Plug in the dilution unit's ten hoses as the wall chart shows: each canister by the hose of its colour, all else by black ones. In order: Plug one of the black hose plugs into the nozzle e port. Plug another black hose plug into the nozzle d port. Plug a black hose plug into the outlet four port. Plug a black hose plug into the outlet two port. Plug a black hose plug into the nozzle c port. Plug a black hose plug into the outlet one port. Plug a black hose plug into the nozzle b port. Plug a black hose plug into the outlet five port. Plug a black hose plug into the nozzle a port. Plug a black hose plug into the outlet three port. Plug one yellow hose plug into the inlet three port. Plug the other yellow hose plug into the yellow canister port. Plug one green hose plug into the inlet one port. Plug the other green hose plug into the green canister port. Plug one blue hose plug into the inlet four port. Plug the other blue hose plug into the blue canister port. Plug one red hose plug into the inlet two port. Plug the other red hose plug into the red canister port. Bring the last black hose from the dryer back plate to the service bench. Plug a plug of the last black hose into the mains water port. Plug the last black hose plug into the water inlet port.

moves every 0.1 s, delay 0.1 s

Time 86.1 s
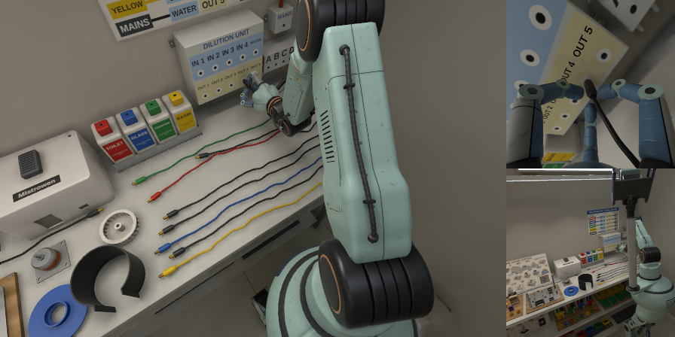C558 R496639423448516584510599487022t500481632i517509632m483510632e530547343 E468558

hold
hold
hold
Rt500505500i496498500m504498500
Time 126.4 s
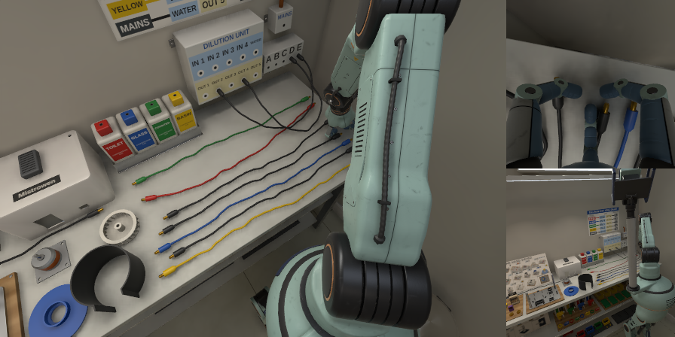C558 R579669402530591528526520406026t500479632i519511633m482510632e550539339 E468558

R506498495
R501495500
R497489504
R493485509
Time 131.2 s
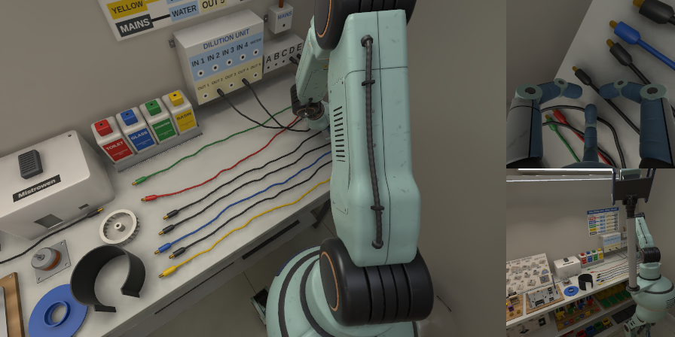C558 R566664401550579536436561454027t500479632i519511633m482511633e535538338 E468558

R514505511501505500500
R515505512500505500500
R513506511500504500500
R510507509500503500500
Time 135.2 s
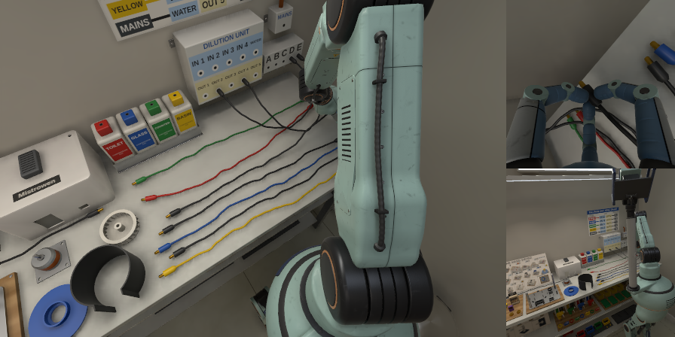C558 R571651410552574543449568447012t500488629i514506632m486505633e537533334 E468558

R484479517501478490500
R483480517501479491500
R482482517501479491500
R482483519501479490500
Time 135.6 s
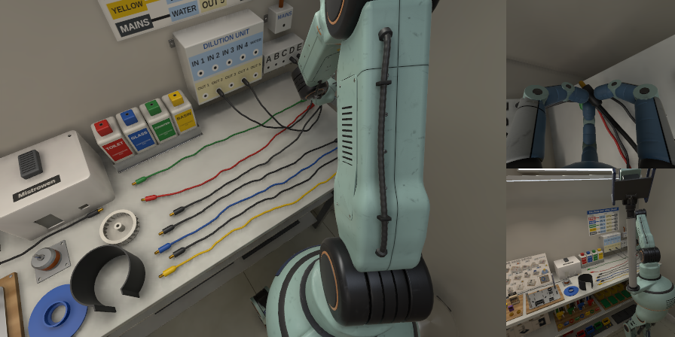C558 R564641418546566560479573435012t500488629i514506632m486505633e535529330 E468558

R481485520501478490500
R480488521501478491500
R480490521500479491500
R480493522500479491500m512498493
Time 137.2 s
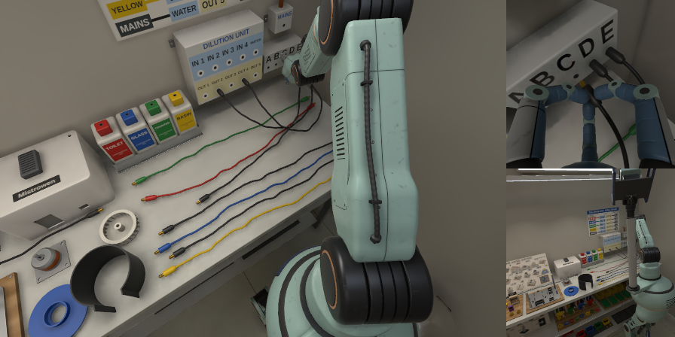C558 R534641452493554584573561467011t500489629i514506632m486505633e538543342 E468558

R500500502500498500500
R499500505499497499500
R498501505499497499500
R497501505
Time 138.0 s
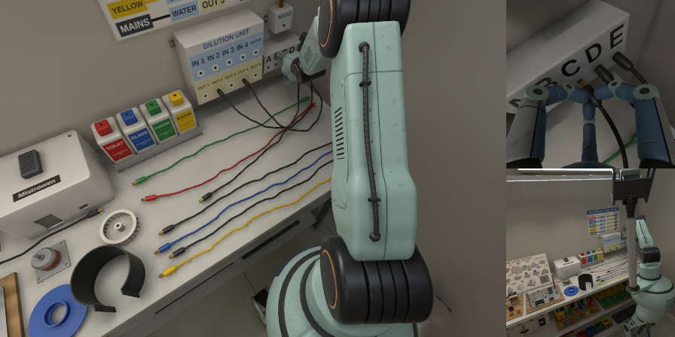C558 R532641455489554583575560471011t500489629i514506632m486505633e538545343 E468558

R498499502503497502500
Rm512498492
hold
hold
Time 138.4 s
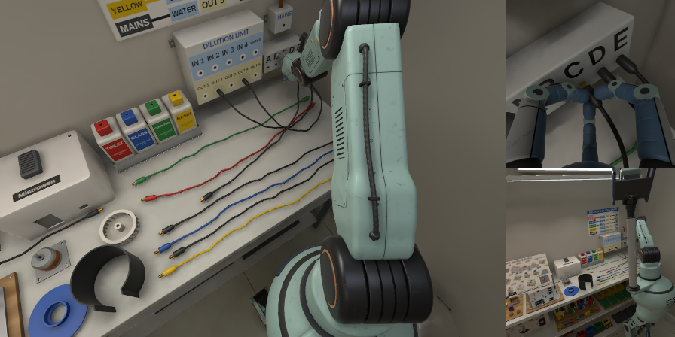C558 R531641456485551585574562476011t500489630i514506632m486506633e539546344 E468558

R498499503503498502500t500504498i485493489m516496488
R497499504505497503500t500505497i484493488m517495487
R497499504503497502500
R496499505t500504498m517494488
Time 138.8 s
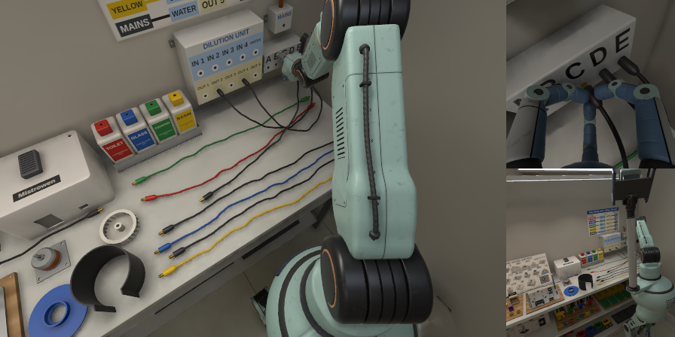C558 R531641457482548586573565479011t500490629i514506632m487506632e540547345 E468558

R496499505
hold
R498500503
hold
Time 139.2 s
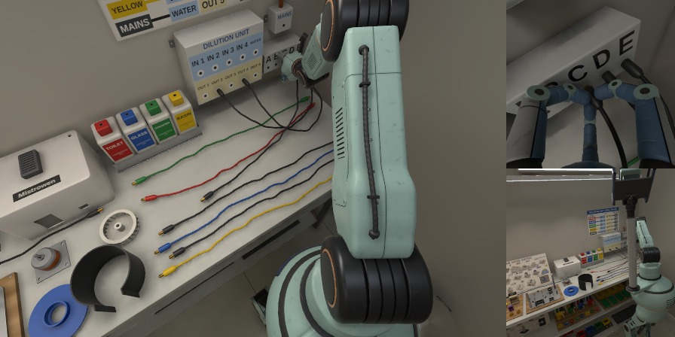C558 R530641458480547586573565481010t500491628i514506632m487507632e540547345 E468558

Rt500502500
hold
Ri487495491m513495491
Rt500501500i495498497m505498497
Rt500499500i501500500m499500500
Rt500496500i503501500m497502500
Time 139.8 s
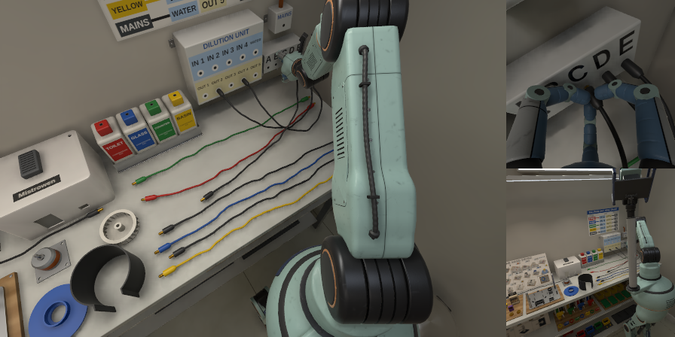C558 R530641458480547586573565481011t500491628i514507632m487507632e540548345 E468558

Rt500495500i504502500m497502500
Ri503502500
Ri501501500
Rt500496502
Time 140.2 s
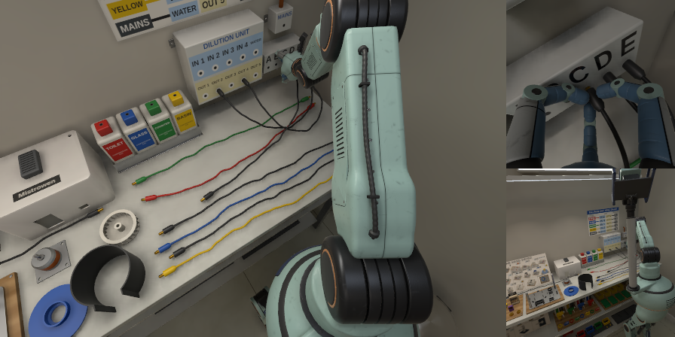C558 R530641458480547586573566481017t500489627i517508632m484508632e540548345 E468558

R500500501501500500500
R502500498506497500500t500496503
R504501495511494501500t500496503
R506503493512492501500t500499501
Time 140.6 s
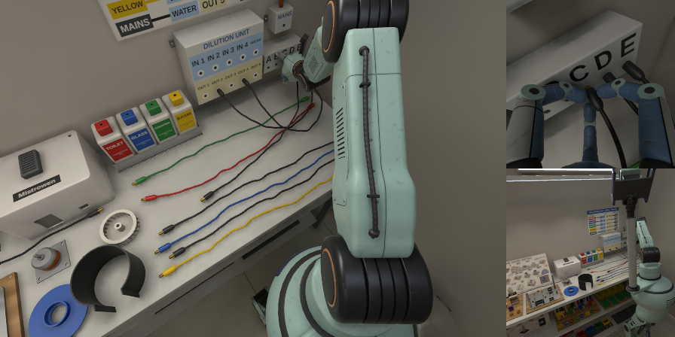C558 R530640457477541588573567488020t500485629i517508632m483509633e541548345 E468558

R507503492513491501500t500501499
R506502493514491501500t500499500i500501500
R506503493514491501500t500498502m500501500
R506503493513491502500t500497503
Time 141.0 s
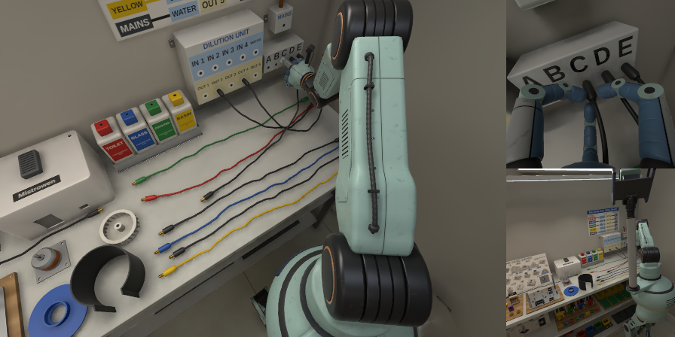C558 R533641454465523591573568511020t500484629i517509632m483509632e546554348 E468558

R506502493512492502500t500497502
R503501496508495501500t500498501
Rt500499501
Rt500499501
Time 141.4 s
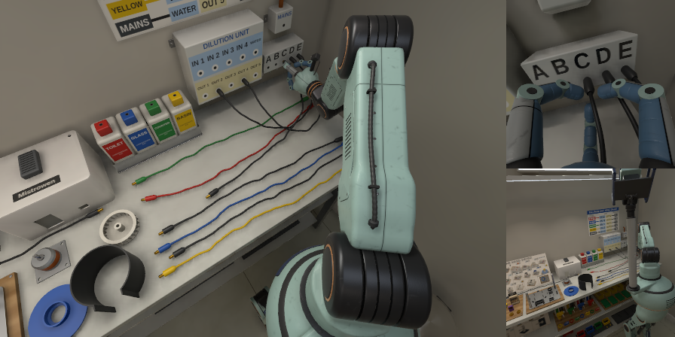C558 R534641452456509589570566527022t500481632i517509632m483510633e552561351 E468558

hold
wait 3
Rt500505500i496498500m504498500
hold
Rt500505500i496498500m504498500
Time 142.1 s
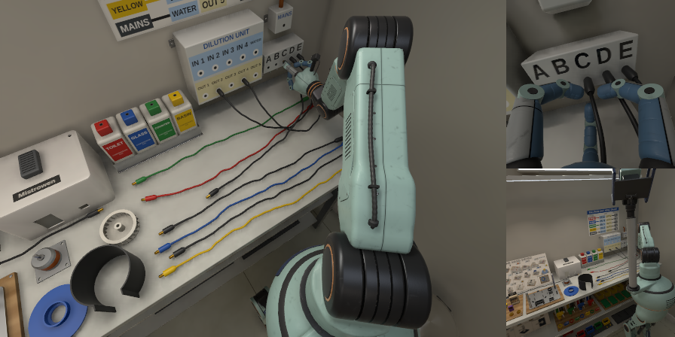C558 R534641452456509589570566527020t500483633i516509632m485509633e552562351 E468558

Rt500504500i496498500m504497500
Rt500504500i496498500m504497500
Rt500504500i496498500m504497500
Rt500504500i496498500m505498500
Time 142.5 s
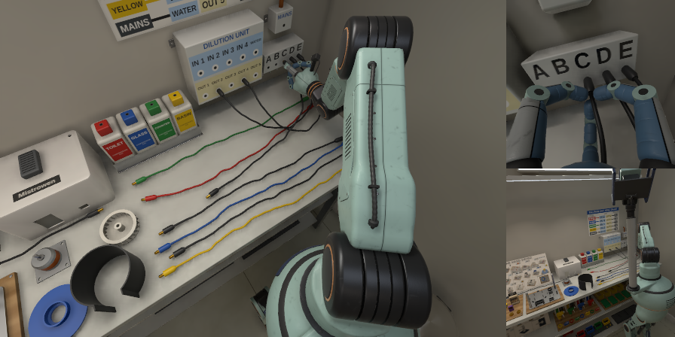C558 R534641452456509589570566527009t500488633i511506632m489506633e552562351 E468558

R500500500t500505500i496498500m505498500
Rt500505500i495498500m505497500
Rt500505500i495498499m501500499
R499500502t500506500i498500499
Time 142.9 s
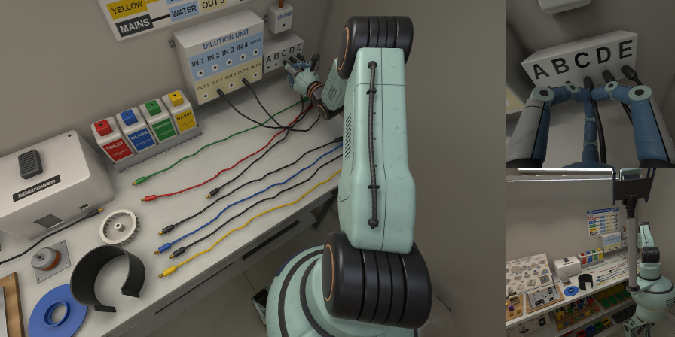C558 R534641452456509589570566527003t500493633i509505634m491505634e552562351 E468558

R498500504t500504499
R496500506t500503497i494496496m507496496
R495500508t500505495i489493493m511493493
R494500510t500507494i487491490m514491490
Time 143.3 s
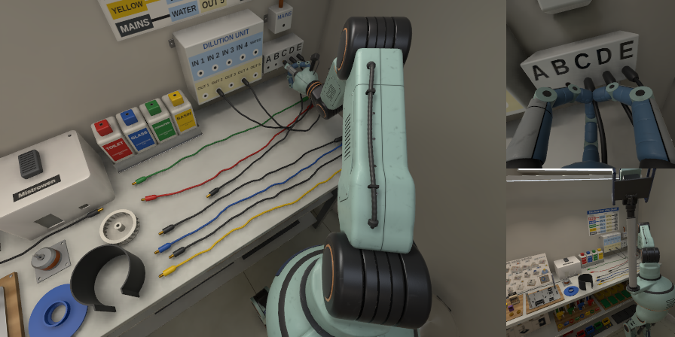C558 R534641453456509589570566527002t500495632i509506633m491506633e551562352 E468558

R493500511
R492499512
R490499513i487492492
R489499515m512492493
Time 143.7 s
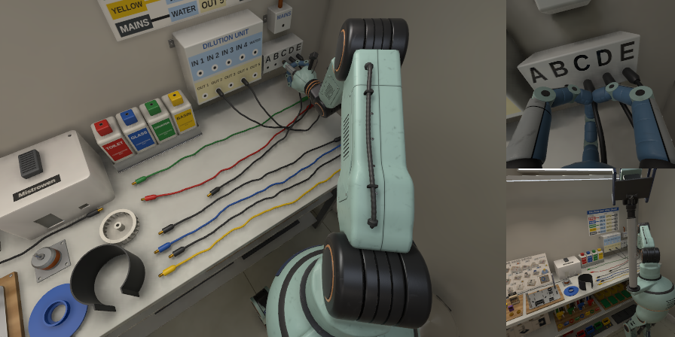C558 R533641455456509590570566527001t500495630i509506631m492505631e550563353 E468558

R488500516
R491500514
R491500514
hold
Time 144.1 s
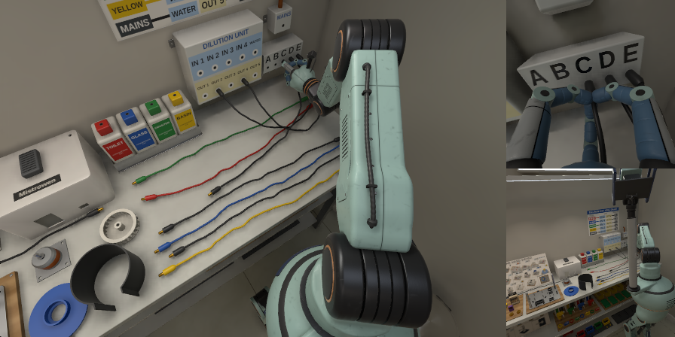C558 R531641456456509590570566527001t500495630i509506631m492505630e549563353 E468558

hold
R497500506t500505498i489493495m510494495
R501500499t500497501i497498499m502498499
R502500498t500487503i506503501m493504501
R501500499t500484502i510505501m490506501
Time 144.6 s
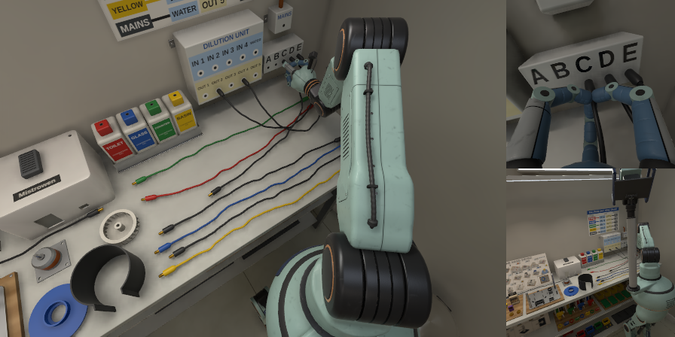C558 R533641454456509590570566527001t500494631i509505631m491505631e551562352 E468558

R501500498t500486502i511506502m489507502
R503500496t500493500i507504501m493505501
R503498494t500498500m497502501
R501496492i500501500
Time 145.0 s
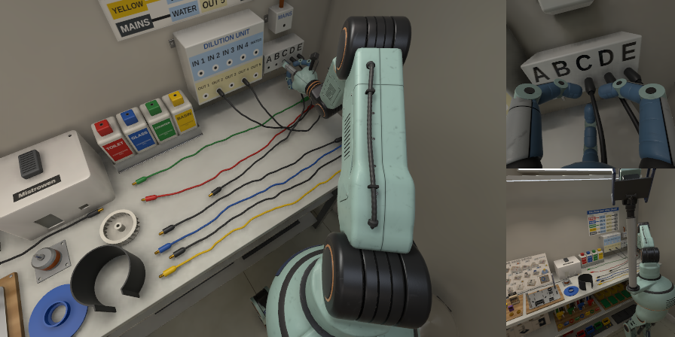C558 R534641452456509589570566527028t500478633i519511633m481511633e552561351 E468558

R499490483t500501500i499500500
R498483474500500499500m501500500
R501478466498503492500m501499500
R505474463497506484500
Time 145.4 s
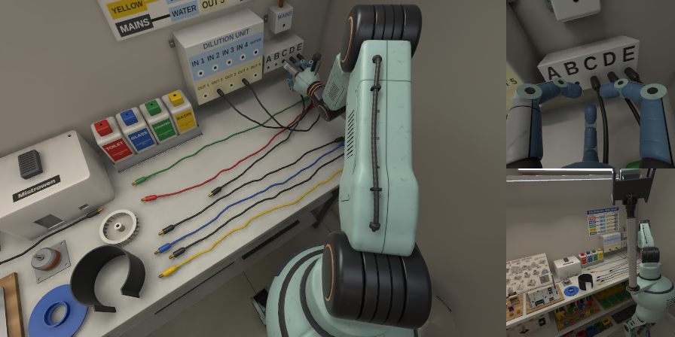C558 R533637445457510590570566527028t500479633i519511633m481511633e551555348 E468558

R510473463496507477500
R513476464494507473500
R511478460493505472500
R506482456492503471500
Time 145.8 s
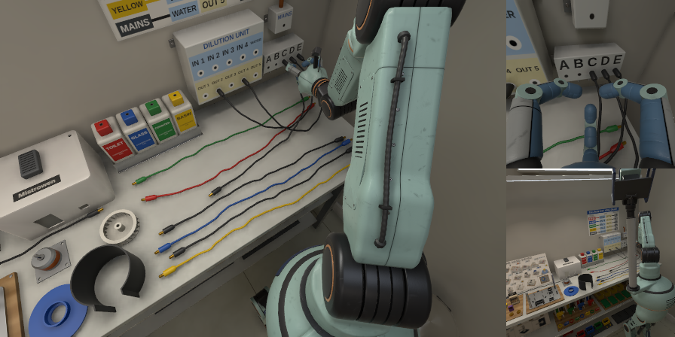C558 R538626429472526592590542516027t500479633i518511633m481511633e547532333 E468558

R493491455490499472500
R480500457488494473500
R473506461487490475500
R469510463486488476500
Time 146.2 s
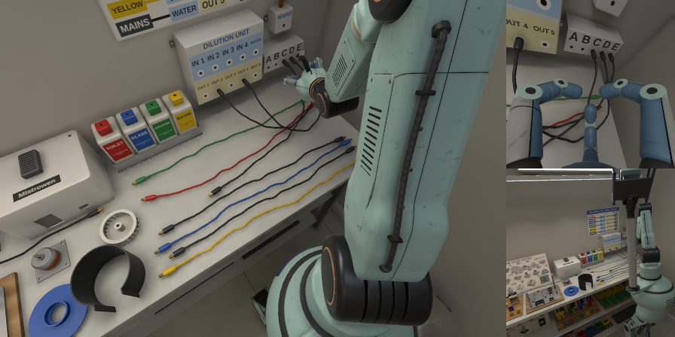C558 R536623410486547587599503515027t500479633i518511633m481510633e540517315 E468558

R469512464486486477500
R469512464486484478500
R469512464485482480500
R469511465485480483500
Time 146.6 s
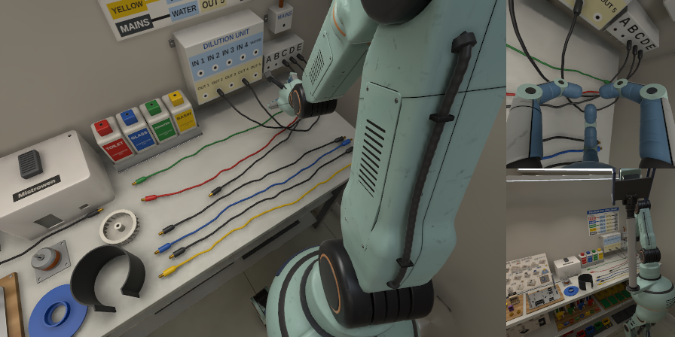C558 R523628393490567573589474537027t500479633i518511633m481510633e533511304 E468558

R470511466486480486500
R471511469486480489500
R470511469485479491500
R468511467485477492500
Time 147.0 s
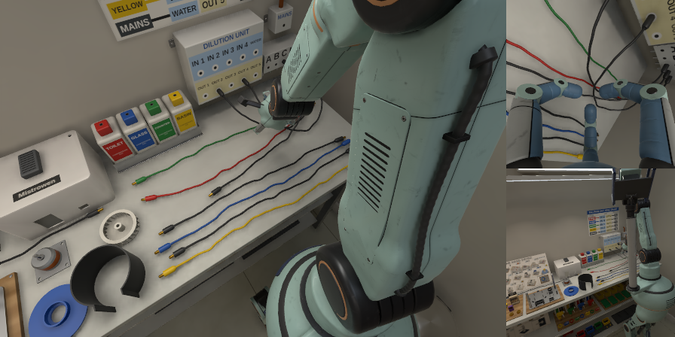C558 R510634378488583554567466566027t500479633i518511633m481510633e530509298 E468558

R466511465485475493500
R465512465484474495500
R466512467484475499500
R467513467483474501500
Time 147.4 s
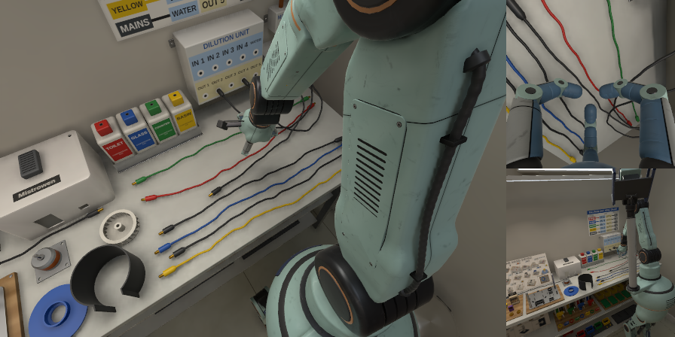C558 R496639362483594529534478591027t500479633i518511633m481510633e526509298 E468558

R469518471482475504500
R472525474481477506500
R477530480482480508500
R484533487483484508500
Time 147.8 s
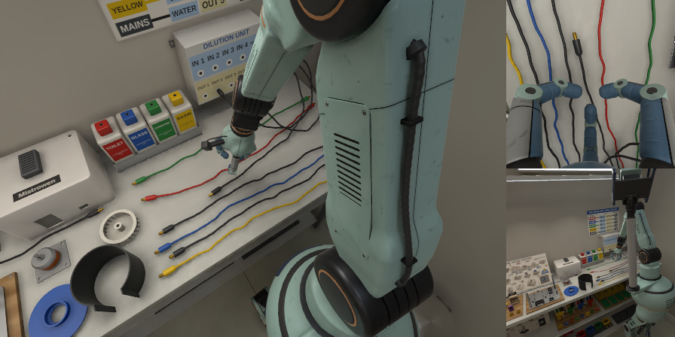C558 R482648348475597496498504600027t500479633i518511633m481510633e520515307 E468558

R492530493488490506500
R496525497494496504500
R498515498498499502500
R500506500
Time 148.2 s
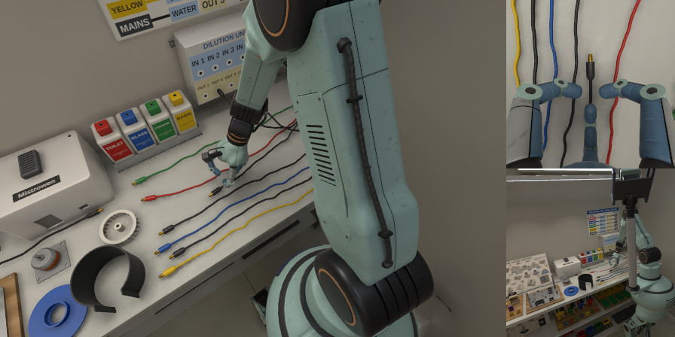C558 R477660343469592474481520596027t500479633i518511633m481510633e514526321 E468558

hold
hold
R495502490
R489506480500499500500
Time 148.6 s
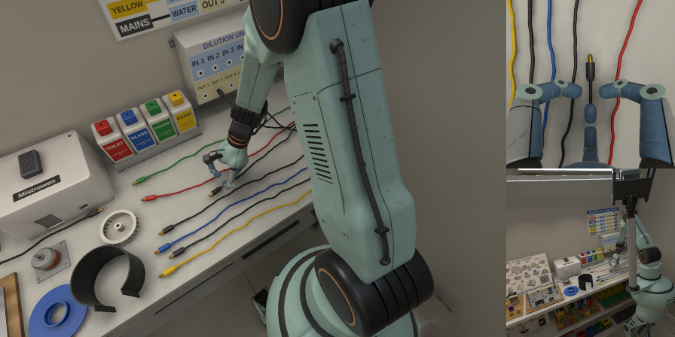C558 R477662343468591474480520596027t500479633i518511633m481510633e514528322 E468558

R487510478
R490513482
R495514490
R499513496
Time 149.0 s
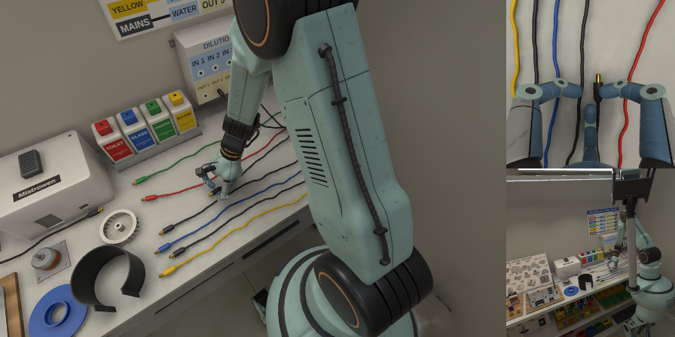C558 R473666335469591474479520596027t500479633i518511633m481510633e510529321 E468558

R501508498
R503502496
R507501492
R509501490i501502502
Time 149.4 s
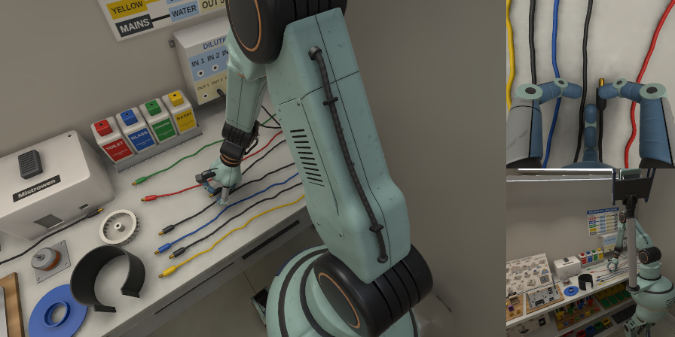C558 R473669333469591474479520596026t500479633i518510631m482511633e508531323 E468558

R510501489
R509500490
R505498493i500499500m498500500
R501495498i500499499
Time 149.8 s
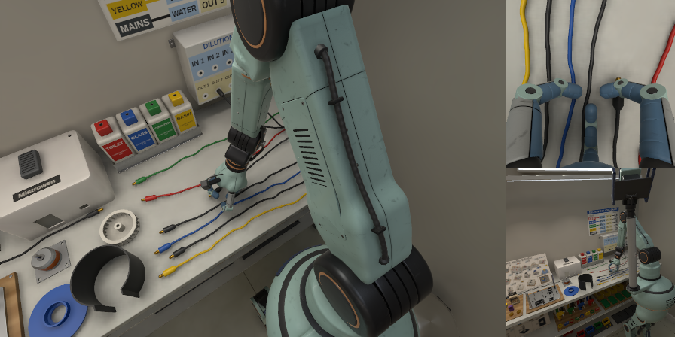C558 R477669328469591474479520596026t500479633i519511633m483510632e510529322 E468558

R500490504498502499500
R499487508496506498500
R500490510492513497500
R501495512488519496500
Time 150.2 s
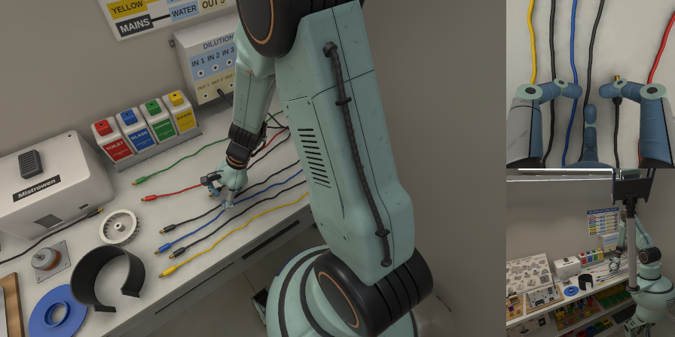C558 R477665330469591472486525596027t500479633i519510632m481510632e512527320 E468558

R501499514486522496500
R501500514486522496500
R502500513486522496500
R502500513487522496500
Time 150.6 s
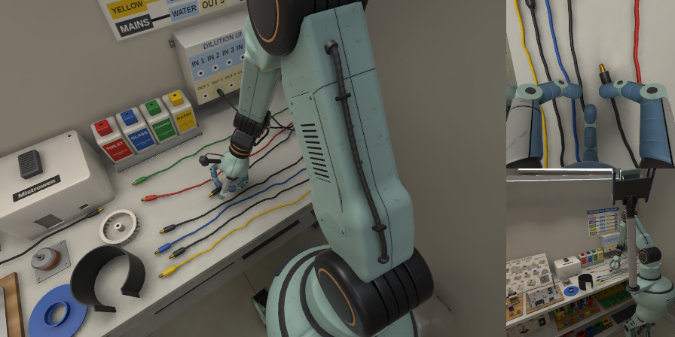C558 R477664335465587465515542589027t500479633i519510632m481510632e514530325 E468558

R501501513487522496500
R501501513487522496500
R502500514486522495500
R502500512487520496500
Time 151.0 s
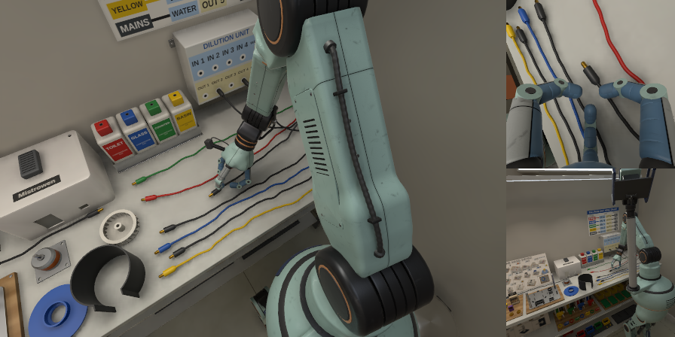C558 R478664340457582461546556568027t500479633i519510632m481510632e517534330 E468558

R501501507493512498500
hold
R500500500500501500500
hold
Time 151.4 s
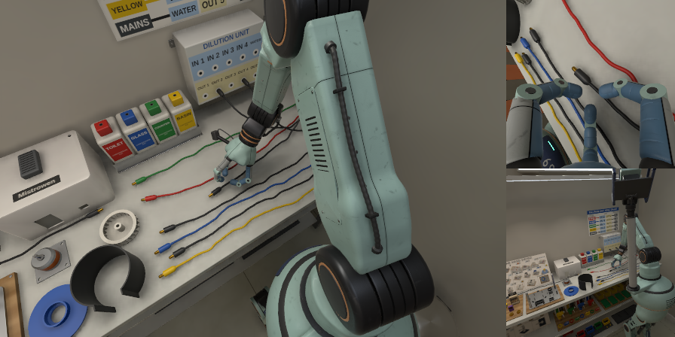C558 R478664344453579460560562551027t500479633i519510632m481510632e518536333 E468558

R499500499
R494501494500501500500
R488503489500502500500
R486504487500503500500
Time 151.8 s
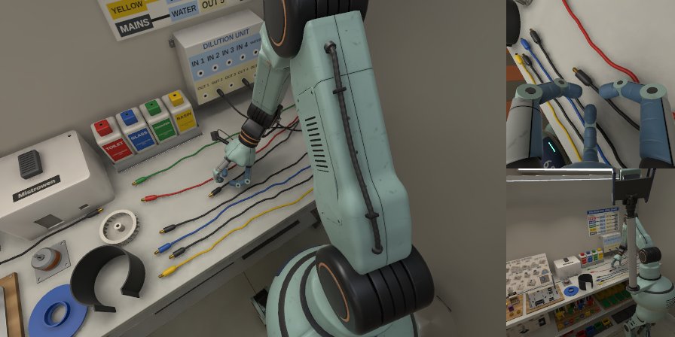C558 R477664343452579461561562550027t500479633i519510632m481510632e518536332 E468558

R487504488501503500500
R490506491
R494508494500501500500
R497508497
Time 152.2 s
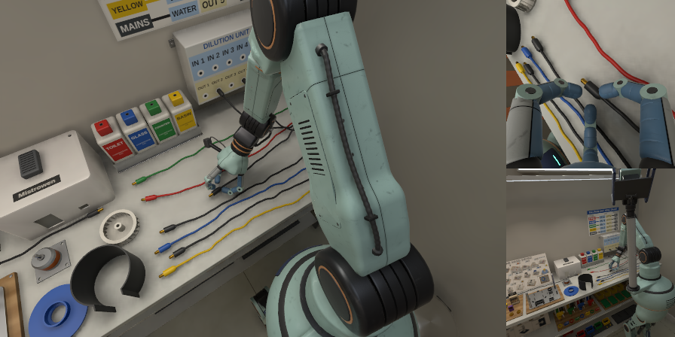C558 R472666338451579463562561549027t500479633i519510632m481510632e514536331 E468558

R499508499
R500507500
R500506500
R500504500
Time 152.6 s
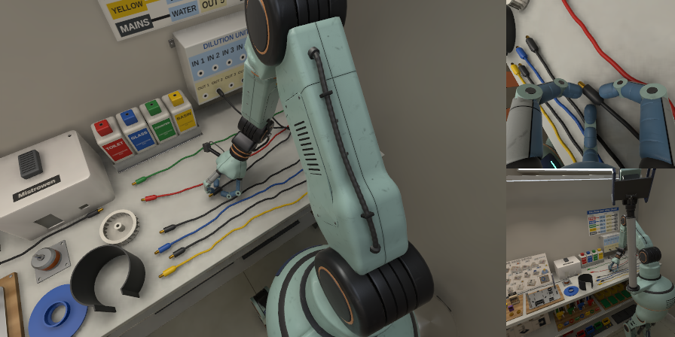C558 R471670337451579463563562548027t500479633i519510632m481510632e512539333 E468558

Ri500502501
R499503500m501503501
Ri500503502
Rt500505500i496501501m505500501
Ri496500501m509498501
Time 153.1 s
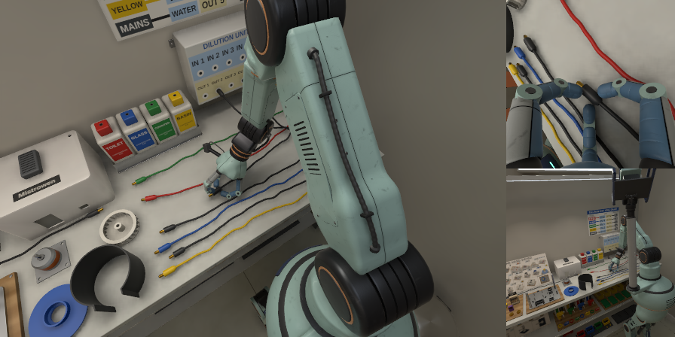C558 R471670337451579463563561548026t500479633i519508632m481509632e512539333 E468558

Rt500505500i495500501m505500501
Rt500501500i495499500m505499500
Rt500499500i495499500m501501500
Rt500502499i496500498m505499498
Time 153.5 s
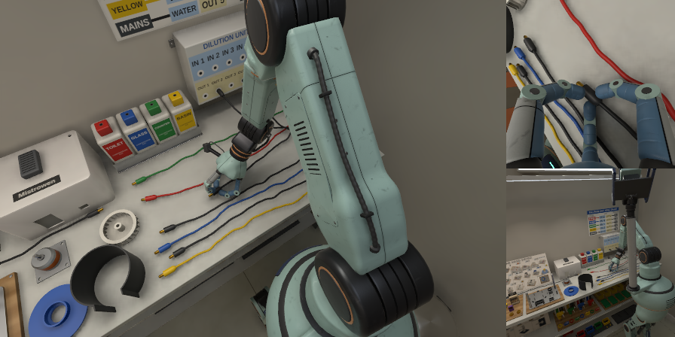C558 R471670337451579463563561548017t500483633i515507633m486506633e512539333 E468558

Rt500503498i496500497m506498497
Rt500505497i495499496m507498496
Rt500504498i495499497
Ri494499497
Rt500503500i493498497m507498496
R499499500t500503499i492498496m508497495
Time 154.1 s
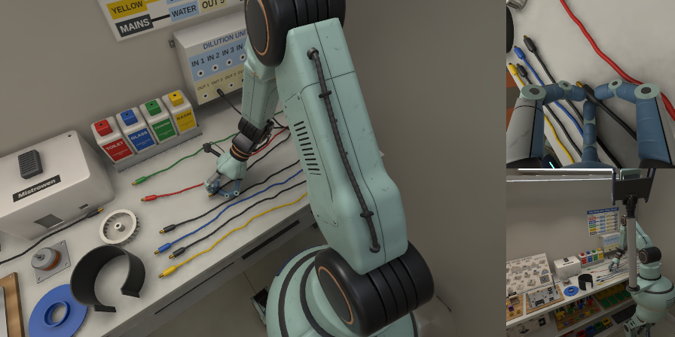C558 R471670337451579463563561548014t500485631i515506632m487505632e512539333 E468558

R500496500
R500494500t500504499i491497495m510496494
R500491500t500503499i490497494m511496493
R500488499i489497493m512496492
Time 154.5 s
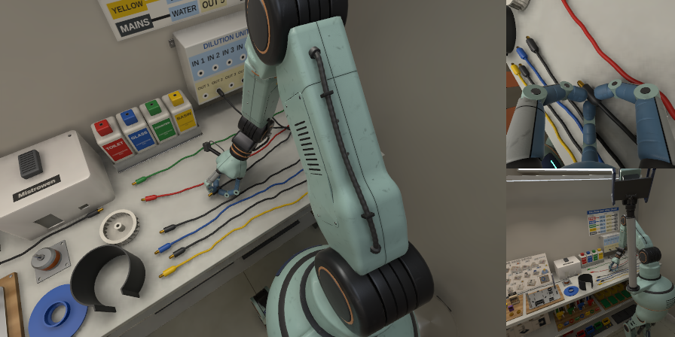C558 R471669337451579463563561548013t500486630i514506632m487505632e513538332 E468558

R500486499
R500483500
R500482500
R500489500t500502500
